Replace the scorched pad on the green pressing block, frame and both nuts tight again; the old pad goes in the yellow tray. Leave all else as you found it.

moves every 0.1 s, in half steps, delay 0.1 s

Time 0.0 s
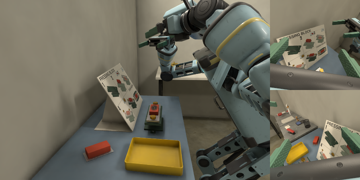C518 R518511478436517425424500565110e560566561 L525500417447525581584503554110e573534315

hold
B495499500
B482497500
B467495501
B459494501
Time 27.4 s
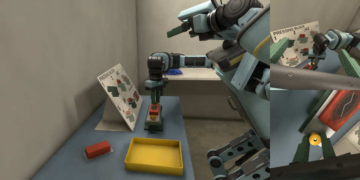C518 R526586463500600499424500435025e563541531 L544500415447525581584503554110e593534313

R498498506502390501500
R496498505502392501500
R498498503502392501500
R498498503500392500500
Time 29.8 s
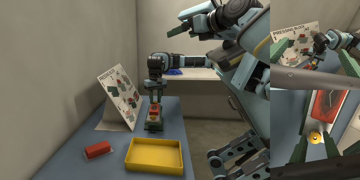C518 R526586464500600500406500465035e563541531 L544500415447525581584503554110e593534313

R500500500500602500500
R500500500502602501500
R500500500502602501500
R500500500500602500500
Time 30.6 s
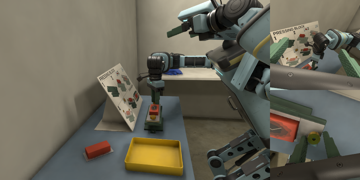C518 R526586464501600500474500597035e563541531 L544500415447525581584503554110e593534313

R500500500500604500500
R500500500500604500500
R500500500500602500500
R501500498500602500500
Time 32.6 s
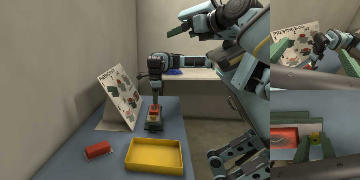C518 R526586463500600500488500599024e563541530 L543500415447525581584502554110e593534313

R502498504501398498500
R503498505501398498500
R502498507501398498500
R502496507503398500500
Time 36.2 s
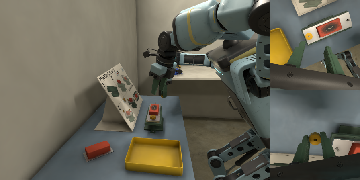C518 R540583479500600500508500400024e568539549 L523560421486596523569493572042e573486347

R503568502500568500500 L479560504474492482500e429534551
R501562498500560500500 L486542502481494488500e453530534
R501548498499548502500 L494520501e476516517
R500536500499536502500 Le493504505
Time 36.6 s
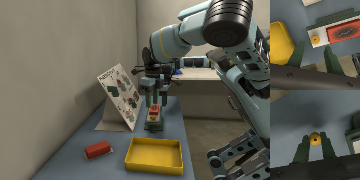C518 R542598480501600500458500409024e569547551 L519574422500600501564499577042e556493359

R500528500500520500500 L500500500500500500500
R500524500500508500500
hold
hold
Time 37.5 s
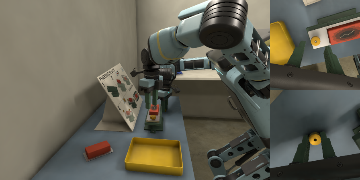C518 R542605480500600500442500418030e570551551 L518575422500600500565500576042e555494359

L502530497500594500500e480552480
R500498500500502500500 L503528500499596502500e487532490
R502480501500510500500 L503526500499596502500e489526494
R500460500500520500500 L503524500498598499500e491524495
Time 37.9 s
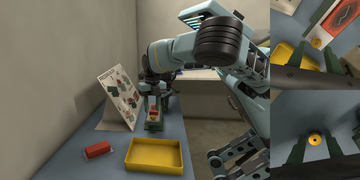C518 R542605480500600500442500419042e570551551 L519581422500600500598500520042e551505354

R500446500500526500500 L503522500498598499500e491524495
R500438500500530500500 L501520498500596500500
R499436502501532498500 L500518500500596500500
R500440500501530498500 L500516500500598500500
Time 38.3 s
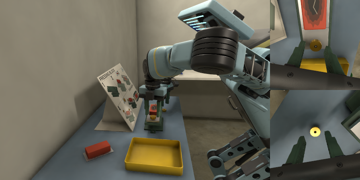C518 R542594480500600499427499431042e569545551 L520586422500600500585500448042e549510353

R500448500500524500500 L500512500500598500500e495518496
R500460500500518500500 L500506500500590500500e497518495
R500478500500510500500 L500504500498556499500
R500494500500504500500
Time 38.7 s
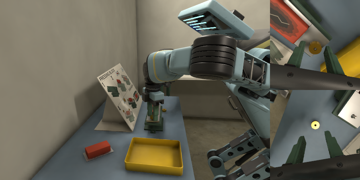C518 R542582480500600500416500446042e569539551 L520588422500600500529500404042e548514352

hold
hold
L502500501502458501470
L502500501502414501500
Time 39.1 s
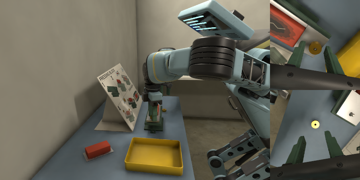C518 R542581480500600500415500448042e569539551 L520589422501600500521500402042e547514353

L503498500500400500500e502490504
L503498502500400500500
L503498502500400500500
L503498502502400501500e502490504
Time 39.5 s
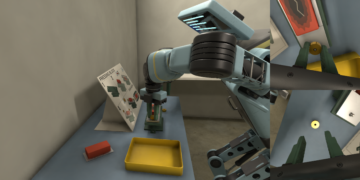C518 R542582480500600500415500448042e569539551 L520589422500600500573500432025e548512354

L502498504502402501500
L502498504503402500500
L502498504503400500500
L500498503502400501500e503486505
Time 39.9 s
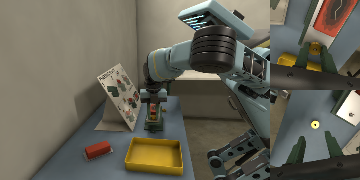C518 R542582480500600500415500448042e569539551 L520589422500600499600500501025e549509355

L500498503502400501500
L500498503502400501500
L500498503502400501500e500502500
L500498503502400501500
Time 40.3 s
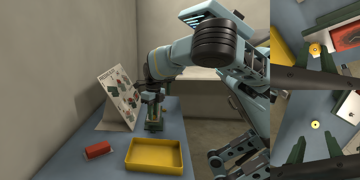C518 R542582480500600500415500448042e569539551 L520589422500600500571500570025e549505357

L500498503502400501500e502494504
L500498503502400501500e499502502
L499498502502400501500e498508496
L499498502502400501500
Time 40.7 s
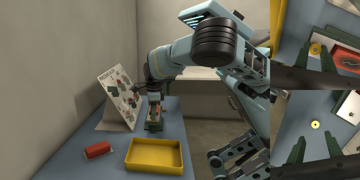C518 R542582480500600500415500448042e569539551 L520589422500600500493500600025e549506356

L499498502503400500500e501500498
L499498502503400500500e499508494
L500498500502400501500
L500498500502400501500e503488505
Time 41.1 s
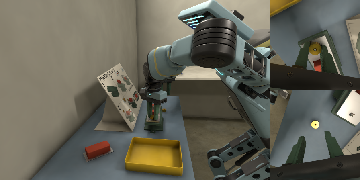C518 R542582480500600500415500448042e569539551 L520589422500600500426501567025e549506356

L500498500502400501500
L500498500502408501500
L500498500502444501500
L500498500500480500500e500500500
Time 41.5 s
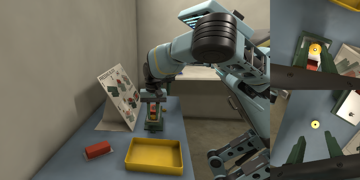C518 R542582480500600500415500448042e569539551 L520589422500600500400500499025e550502358

hold
hold
L500498500500500500510
hold
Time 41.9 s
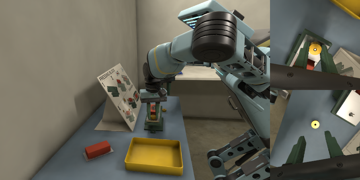C518 R542582480500600500415500448042e569539551 L520589422500600500401500490025e550502358

hold
hold
L500500500500508500500
L501500498500548500500
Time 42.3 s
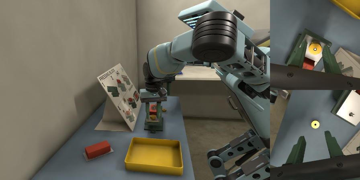C518 R542582480500600500415500448042e569539551 L520588422500600500401500490035e550502358

L501500498500588500500e497518488
L501502498500606500500
L501502498500608500500e494524488
L500500500499608502500
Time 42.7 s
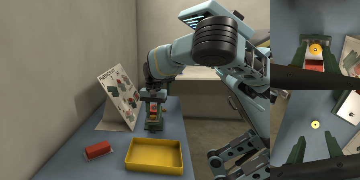C518 R542582480500600500415500448042e569539551 L520588422500600500410500544035e550505356

L500500500499608502500
L502500501498610499500e495518493
L500502500498608499500
L498502499500608500500
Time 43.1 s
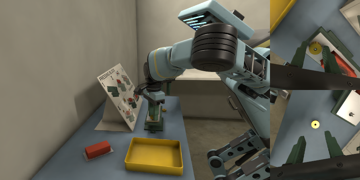C518 R542582480500600500415500448042e569539551 L520588422500600500473500596035e549509354

L500500500500610500500e497516495
L502498501500610500500
L500500500500608500500
L500500500499608502500e497516495
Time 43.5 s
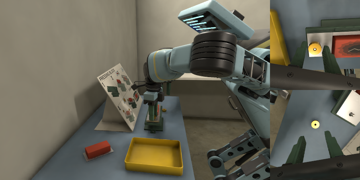C518 R542582480500600500415500448042e569539551 L520588422500600500553500585035e548512353

L500500500499608502500
L500502500498608499500
L500502500498610499500e497514498
L500500500500608500500
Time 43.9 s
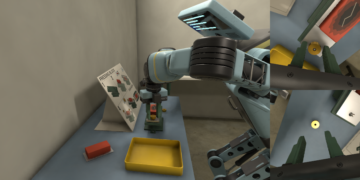C518 R542582480500600500415500448042e569539551 L520588422500600500596500528035e548515352

L500500500500608500500
L500500500500608500500e498512496
L500500500498610499500
L500500500498610499500
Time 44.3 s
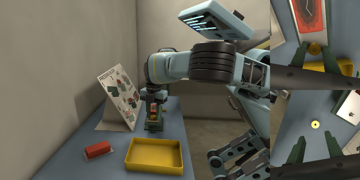C518 R542581480500600500415500448042e569539551 L520589422500600500579500439035e547518351

L500500500500608500500e499512494
L500502500500608500500
L500502500500610500500e498514496
L500500500500608500500
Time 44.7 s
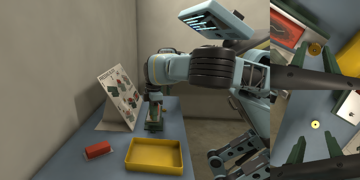C518 R542582480500600500415500448042e569539551 L520589422500600500518500402035e547520351

L500500500497608500500
L500500500497608500500e497508500
L500500500500602500500
L500500500500562500500
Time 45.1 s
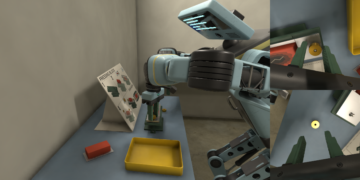C518 R542582480500600500415500448042e569539551 L520589422500600500431500427035e546522351

L500500500500522500500
hold
hold
L500500500500452500485
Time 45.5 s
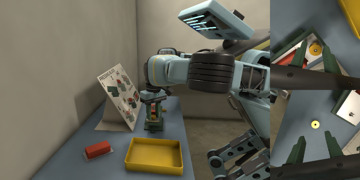C518 R542582480500600500415500448042e569539551 L520589422500600500413500450035e546522350

L500500500500406500500e501498498
L500500500500392500500
L500500500500392500500
L500500500502392501500e502492501
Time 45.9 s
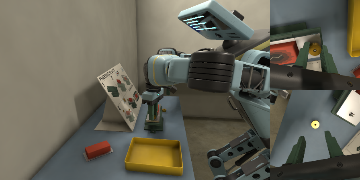C518 R542582480500600500415500448042e569539551 L520589422500600500453500412025e546521351

L500500500502392501494
L500500500503392500500e502494501
L500500500503392500500
L501500498502392501500e503492500
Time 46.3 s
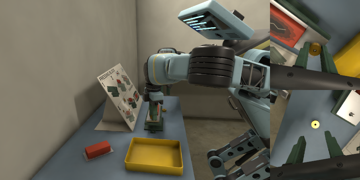C518 R542582480500600500415500448042e569539551 L520589422500600500534500406025e547519351

L501500498500392500500
L501500498502392501500e503492500
L501500498502390501500
L501498498503392500500
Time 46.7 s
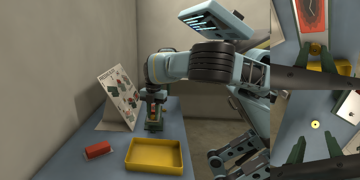C518 R542582480500600500415500448042e569539551 L520589422500600500592500461025e547517352

L501498498501392498500e503492500
L501498498500392500500
L501498498500392500500
L502498497500390500500e503488502
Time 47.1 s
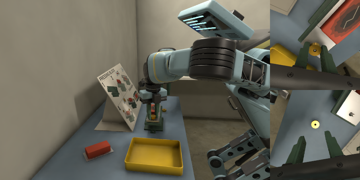C518 R542582480500600500415500448042e569539551 L520589422500600500591500542025e548514353

L502498497500390500500
L502498497500392500500e503490502
L503498500501392498500
L503498500501392498500
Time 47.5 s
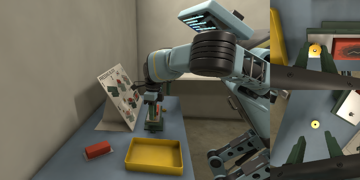C518 R541582480500600500415500448042e569539551 L520589422500600500530500595025e548512354

L503498500502392501500e503488502
L503498500502392501500
L503498500501392498500
L503498500501392498500
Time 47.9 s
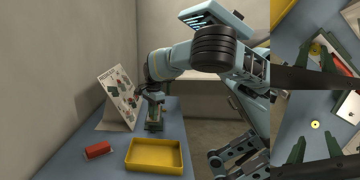C518 R541581480500600500415500448042e569539551 L520589422500600500459500591025e549508355

L503498500503392500500e505484507
L502498501502392501500
L502498501500400500500e504484508
L502498501500438500500
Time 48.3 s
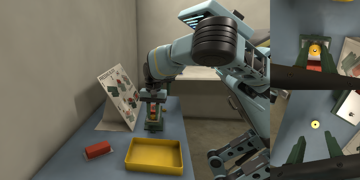C518 R542582480500600500415500448042e569539551 L520589422500600500405500531025e550504357

L502498501500478500500
hold
hold
L502498501500546500510
